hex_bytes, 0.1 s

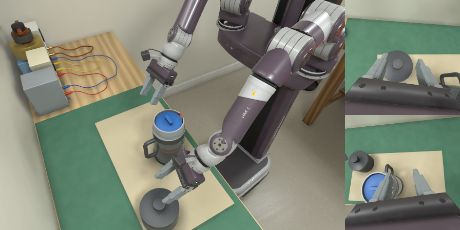R -80 598 615, -46 80 -39, -63 2 78, 50. L -23 671 313, -69 68 -23, -32 -1 95, 68. Camera 1678, 0 75 66, 100 0 0

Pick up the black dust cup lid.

8168E37F98628627847837B57EE8718228137F946D
